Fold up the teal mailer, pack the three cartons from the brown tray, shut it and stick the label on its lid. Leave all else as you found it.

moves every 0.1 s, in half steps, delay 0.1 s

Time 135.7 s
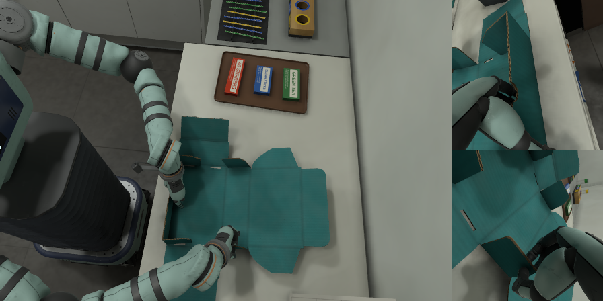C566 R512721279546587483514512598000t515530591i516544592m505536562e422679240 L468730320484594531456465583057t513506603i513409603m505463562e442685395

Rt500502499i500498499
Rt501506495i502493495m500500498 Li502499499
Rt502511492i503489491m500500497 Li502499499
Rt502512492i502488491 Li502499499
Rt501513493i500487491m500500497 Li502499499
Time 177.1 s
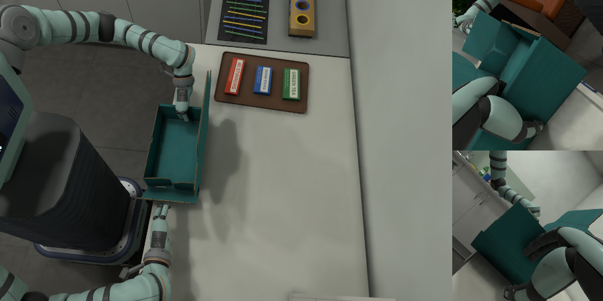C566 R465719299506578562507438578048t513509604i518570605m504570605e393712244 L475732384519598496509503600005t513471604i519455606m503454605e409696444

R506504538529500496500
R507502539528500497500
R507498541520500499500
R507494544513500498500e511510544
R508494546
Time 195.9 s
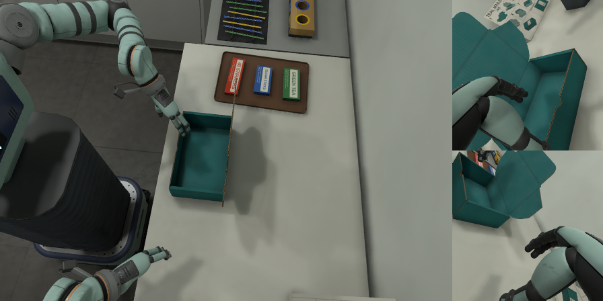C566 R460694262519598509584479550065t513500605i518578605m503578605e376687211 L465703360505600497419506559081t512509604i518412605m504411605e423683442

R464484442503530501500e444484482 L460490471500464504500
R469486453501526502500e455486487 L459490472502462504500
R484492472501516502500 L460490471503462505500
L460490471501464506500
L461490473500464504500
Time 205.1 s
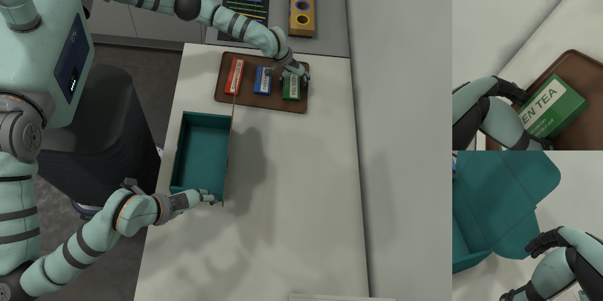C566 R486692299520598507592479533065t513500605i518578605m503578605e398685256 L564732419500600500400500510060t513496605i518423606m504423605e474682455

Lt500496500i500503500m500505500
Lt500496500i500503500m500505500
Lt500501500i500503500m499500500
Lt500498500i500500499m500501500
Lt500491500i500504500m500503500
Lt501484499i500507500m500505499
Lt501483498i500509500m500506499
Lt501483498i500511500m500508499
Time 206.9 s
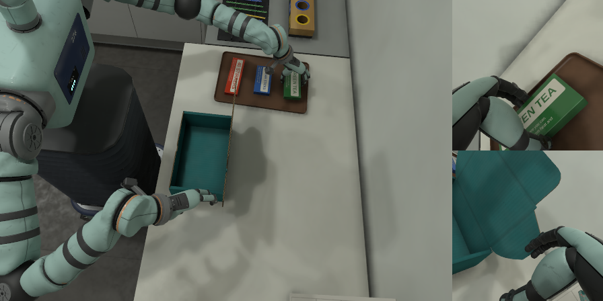C566 R486692299520598507592479533065t513500605i518578605m503578605e398685256 L564726419500600500400500510052t513492605i518427605m504427605e475680457

L478410500
L443426498e489490548
L415450496
L399474495
L394488494
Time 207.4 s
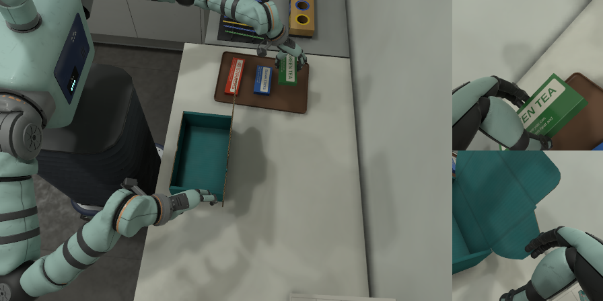C566 R486692299520598507592479533065t513500605i518578605m503578605e398685256 L550708418501600500400501510052t513492605i518427605m504427605e470679471

L394492494
L394494494
L393494492
L393492492
L392492495
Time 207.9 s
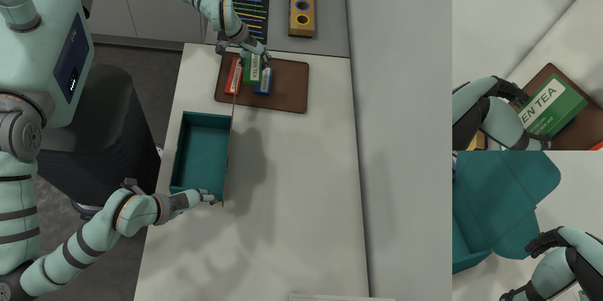C566 R486692299520598507592479533065t513500605i518578605m503578605e398685256 L521706416502600500400502510052t513492605i518427605m504427605e461683483

L393494489
L398494480
L411494462
L433496440
L456498423
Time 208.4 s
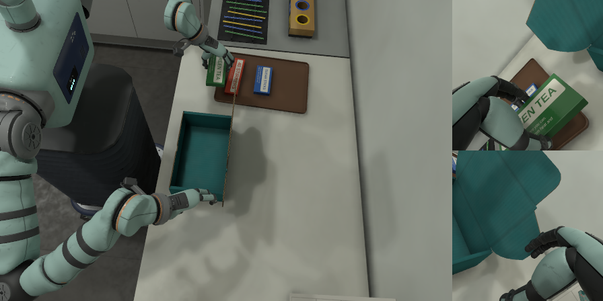C566 R486692299520598507592479533065t513500605i518578605m503578605e398685256 L494704410501600500400501510052t513492605i518427605m504427605e462682481

L477498415
L490496413
L494496413e538500411
L494496413e529502411
L495496415e521498413
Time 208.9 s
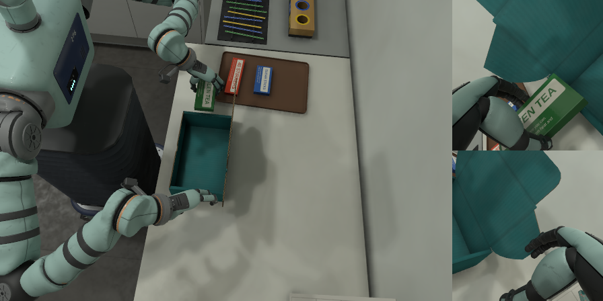C566 R486692299519598507592479533065t513500605i518578605m503578605e398685256 L490705386500600501400500510052t513492605i518427605m504427605e474681457

L497496414t499484498
L497496414
L495496415
L495496415e496502417
L495496420e495492424
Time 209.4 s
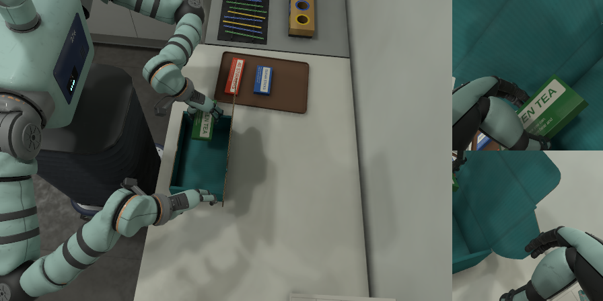C566 R486692299520598507592479533065t513500605i518578605m503578605e398685256 L489704361500600501400500510052t512492604i518427606m504427605e476679432

L496496426e502466434
L496496448t502483498e504464455
L496496479e503484483
L499496498
hold
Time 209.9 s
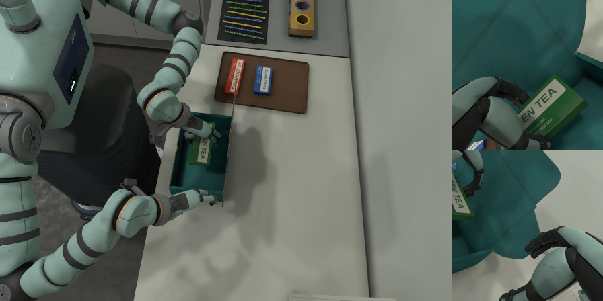C566 R486692299520598507592479533065t513500605i518578605m503578605e399685255 L488705347500600501400500510052t512492605i518427606m504427605e477673422

hold
hold
L498522501
L499548503
L497558504
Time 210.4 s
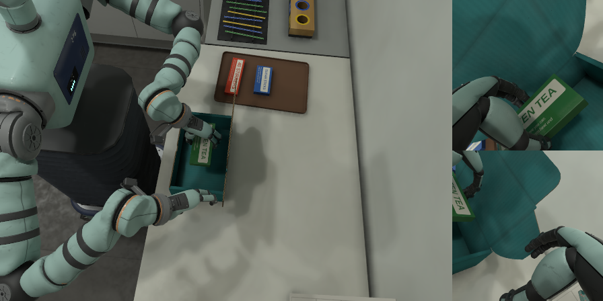C566 R486692299520598507592479533065t513500605i518578605m503578605e398685255 L489709347500600500400500510052t513492605i518427606m504427605e476676423

L496562502
L498564501
L498560501
L497548504
L497536504
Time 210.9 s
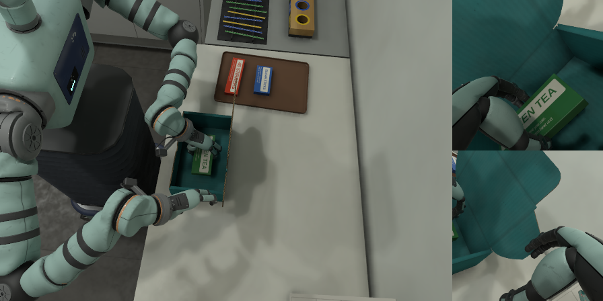C566 R486692299520598507592479533065t513500605i518578605m503578605e398685255 L489726347500600501400500510052t513492605i518427606m504427605e472684424

L499526503
L499522503
hold
L498500501
hold
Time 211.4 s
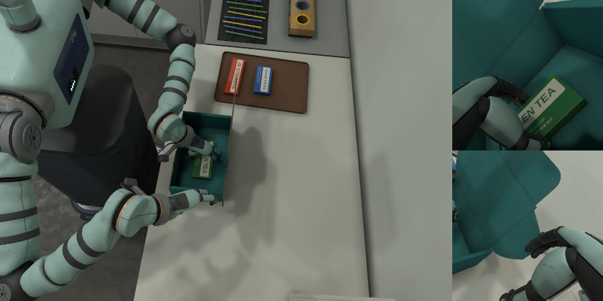C566 R486692299520598507592479533065t513500605i518578605m503578605e399685255 L489733347500600500400500510052t513492605i518427606m504427605e471686424

hold
Lt501487499i499508500m500506499
Lt500496500i500503500m500502500
Lt500501500i500499500m500499500
Lt500501500m500498500
Lt500501500i500498500m500498500
Lt500502500i500498500m500498500
Lt500507500i500494500m500495500
Lt500511500i500491500m500492500
Lt500508500i500494500m500494500
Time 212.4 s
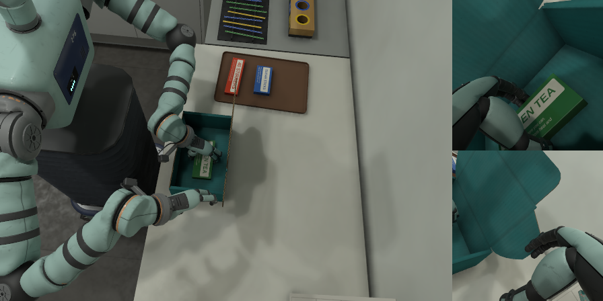C566 R486692299520598507592479533065t513500605i518578605m503578605e399685255 L489733347500600500400500510068t512500605i518419606m503420605e471687424

hold
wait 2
L497492504
L499470503
L498444501e513476498
L496422502e516466496
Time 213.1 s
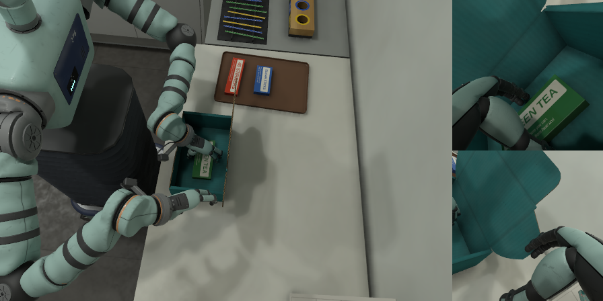C566 R486692299520598507592479533065t513500605i518578605m503578605e398685255 L489728347500600500400500510075t512504605i518417606m503417605e472684424

L497406504e518462495
L499400512e521456501
L498406526e528438515
L498434557e532436549
L500464588
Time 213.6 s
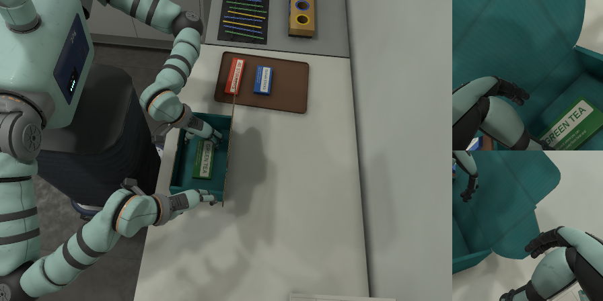C566 R486692299520598507592479533065t513500605i518578605m503578605e398685256 L489704351501600500401501510075t512504605i518417606m503417605e479670429

L501482603
L502492605
L501496603e491506601
L499496604e483508603
L500498606e475506605
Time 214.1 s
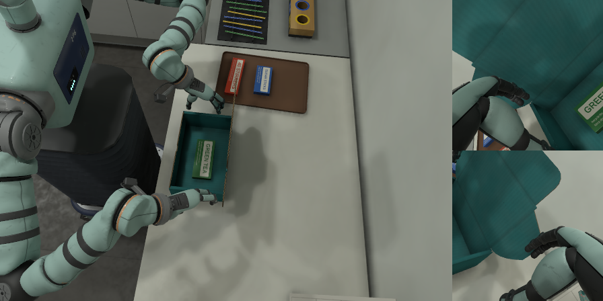C566 R486692299520598507592479533065t513500605i518578605m503578605e398685256 L489701378501600499401501510075t512504605i518417606m503417605e479669457

L502498605e464506606
L512498602e452510603
L524500600e442518597
L545502585501502502500e445518577
L568504568502504499500
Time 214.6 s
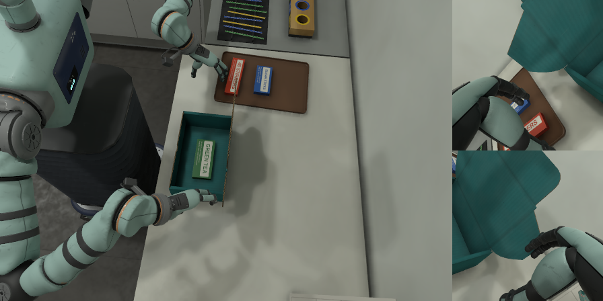C566 R486692299520598507592479533065t513500605i518578605m503578605e398685256 L494701406500600500401500510075t512504605i518417606m503417605e466672484

L585506549502504499500
L593506533
L596506530499502498500
L595506528499504498500
L594508526501504497500
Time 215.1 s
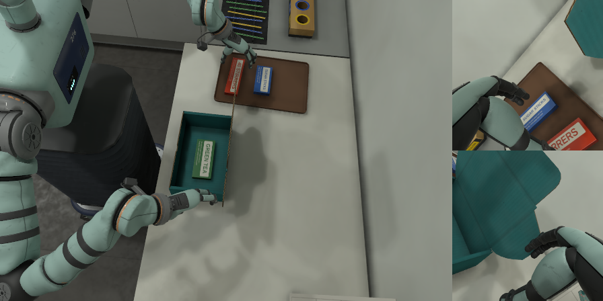C566 R486692299520598507592479533065t513500605i518578605m503578605e398685256 L519703417499600500401499514075t512504605i518417606m503417605e463673486

L590512526501504497500
L571530520
L552548514
L526558507
L505556502
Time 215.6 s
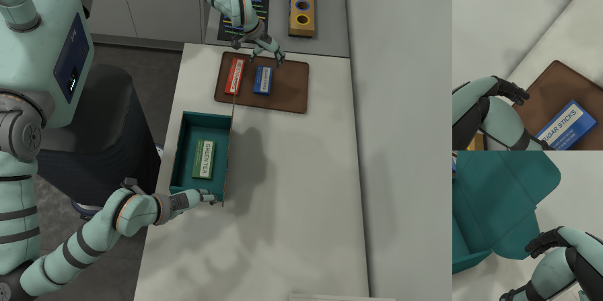C566 R486692299520598507592479533065t513500605i518578605m503578605e398685256 L539712423499600500401499516075t512504605i518417606m503417605e465678481

L497536499
hold
hold
hold
hold
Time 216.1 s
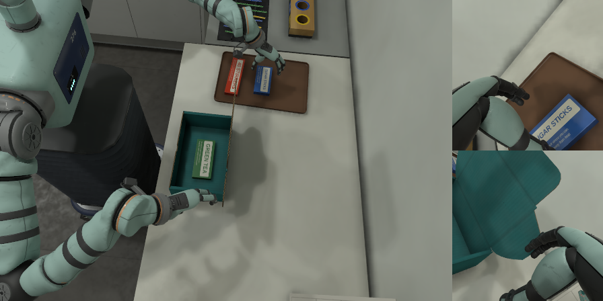C566 R486692299520598507592479533065t513500605i518578605m503578605e398685256 L540719423500600500401500516075t512504605i518417606m503417605e464680480

L498514501
L496532502
L495538503
L495540503
L496540502499498498500
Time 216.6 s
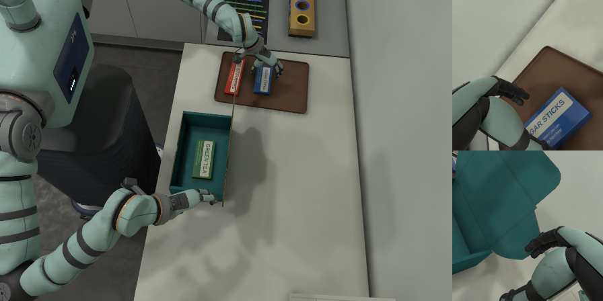C566 R486692299520598507592479533065t513500605i518578605m503578605e398685256 L539727423500600500401500516075t512504605i518417606m503417605e463684479

L496534502
L496518502
L498502501500500500500
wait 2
Lt500495500i500504500m500505500
hold
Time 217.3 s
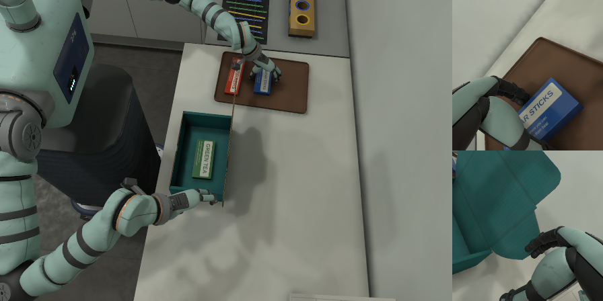C566 R486692299520598507592479533065t513500605i518578605m503578605e398685256 L539732423500600500401500515074t512504605i518417606m503417605e462687478

Li500504500m500505500
Lt500496500i500504500m500505500
Lt500496500i500504500m500505500
Lt500496500i500504500m500505500
Lt500496500i500504500m500505500
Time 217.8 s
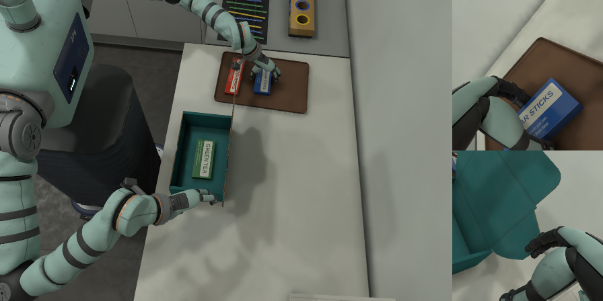C566 R486692299520598507592479533065t513500605i518578605m503578605e398685256 L539732423500600500401500515059t512497605i518424606m504426605e462687478

Lt500496500i500504500m500505500
Lt500496500i500504500m500505500
Lt500501500i500504500m500500499
Li500504500m500499500
Lt500498500i500501500m500501500
Lt501490500i500503500m500504500
Lt501483499i500507499m500506499
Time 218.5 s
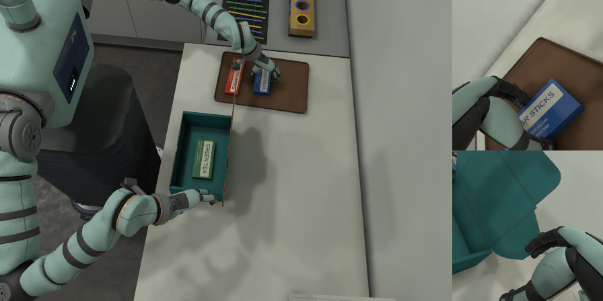C566 R486692299520598507592479533065t513500605i518578605m503578605e398685256 L539732423500600500401500515052t513494605i518430606m504430605e462687478

Lt501482498i500509499m500506499
Lt501483498i500510499m500507499
Lt500483498i500511499m500508499
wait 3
L498484501
L498458501
L496430502
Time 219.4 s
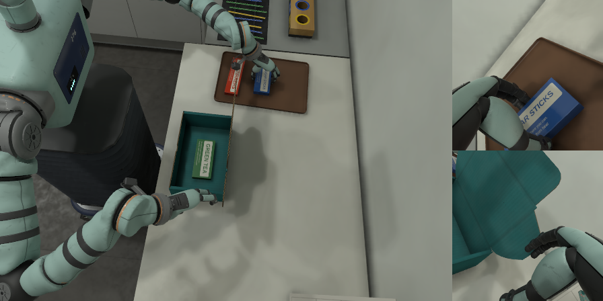C566 R486692299520598507592479533065t513500605i518578605m503578605e398685256 L539730423500600500401500515050t513492605i518430605m503430605e462685479

L494410501
L478410496
L445426490500498500500
L417446486
L402470485501496502500
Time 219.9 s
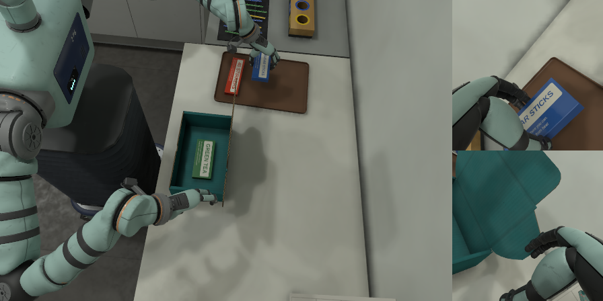C566 R486692299520598507592479533065t513500605i518578605m503578605e398685256 L531709421501600500401501515050t513492604i518431605m503430605e462677485

L397484483
L393488480499498503500
L398490476499496503500
L401490469
L416490453501498502500
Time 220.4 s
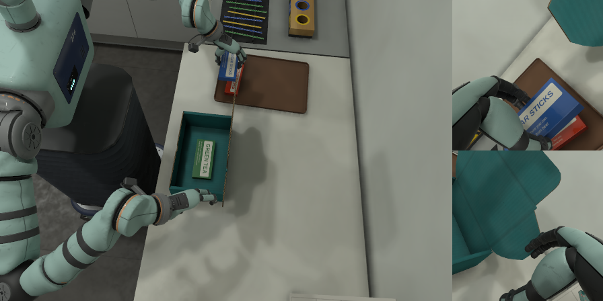C566 R486692299520598507592479533065t513500605i518578605m503578605e398685256 L503705416501600500401501511050t513492604i518431605m503430605e459676489

L435494434501498502500
L457496421
L479496414
L490496413
L494496413
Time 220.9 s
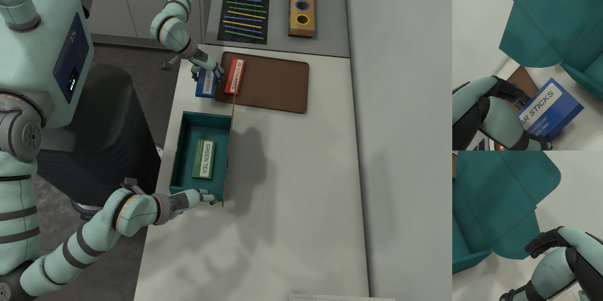C566 R486692299519598507592479533065t513500605i518578605m503578605e398685256 L490705396501600501401501510050t513492604i518431605m503430605e472676469

L494496413
L494496413e522502410
L495496415e514504412
L495496415e507502413
L497496414
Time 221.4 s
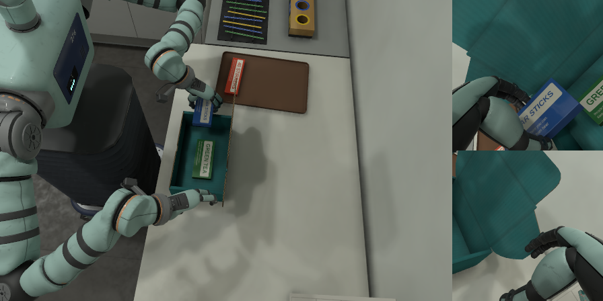C566 R486692299520598507592479533065t513500605i518578605m503578605e398685256 L489705371500600501401500510050t513492604i518431605m503430605e478675443

L497496414
L495496420
L494496427e494484431
L496496448e499476453
L498496479e502486481
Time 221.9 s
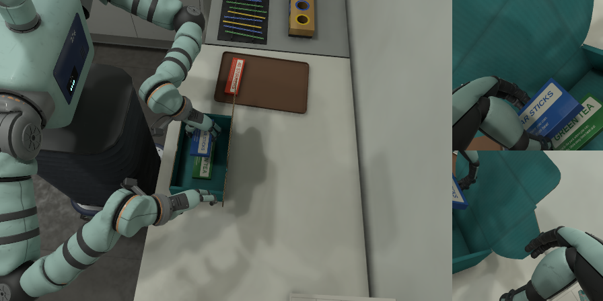C566 R486692299520598507592479533065t513500605i518578605m503578605e398685256 L488705348500600501401500510050t513492604i518431605m503430605e478670423

L499496498
hold
hold
L498526501
L498556501
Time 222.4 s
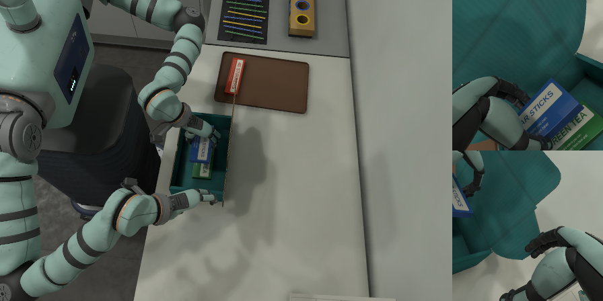C566 R486692299520598507592479533065t513500605i518578605m503578605e398685256 L489705347501600500401501510050t513492604i518431605m503430605e477672423

L497566504
L497568504
L497560504
L499546503
L498534501
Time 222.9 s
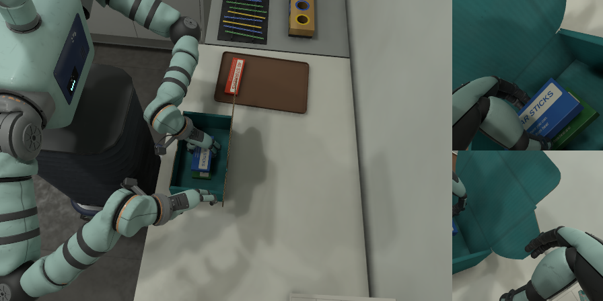C566 R486692299520598507592479533065t513500605i518578605m503578605e398685255 L489724347500600501401500510050t513492604i518431605m503430605e474681424

L497526504
L497512504
hold
hold
L498500501t501491500i499505500m500504500
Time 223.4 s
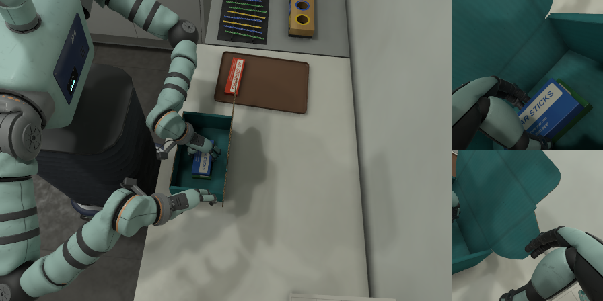C566 R486692299520598507592479533065t513500605i518578605m503578605e398685256 L489729347501600500401500510050t512493605i517430605m503430605e473683424

Lt500501500i500501500m500501500
Li500499500m500499500
Lt500501500i500498500m500498500
Lt500501500i500498500m500497500
Lt500502500i500497500m500497500
Lt500508500i500492500m500492500
L499496503i500491500m500492500
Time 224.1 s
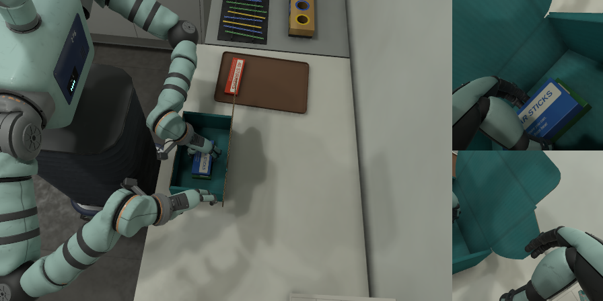C566 R486692299520598507592479533065t513500605i518578605m503578605e398685256 L489729347500600500401500510060t512497605i518425605m503425606e473683424

hold
hold
hold
hold
L498482501t500499500
L496458502
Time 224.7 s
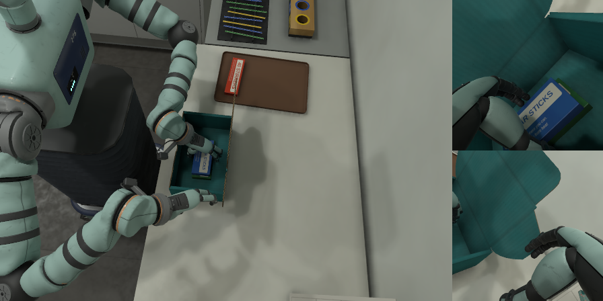C566 R486692299520598507592479533065t513500605i518578605m503578605e398685256 L489728347500600500401500510071t512503604i518419605m503419605e473683424

L496432502
L499412503e517456494
L498406514
L498412537
L500436561
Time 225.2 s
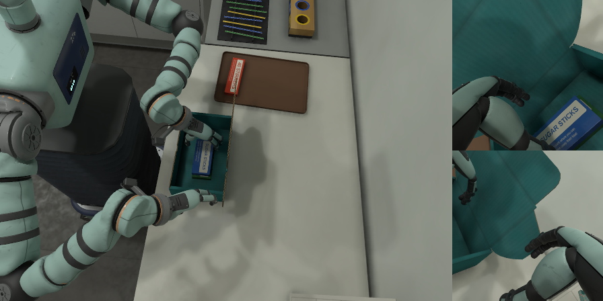C566 R486692299520598507592479533065t513500605i518578605m503578605e398685256 L489706350501600500401501511071t512502604i518419605m503419605e478672426

L501466585
L500486601
L500494606
L499496604e490506599
L499498604e482510601
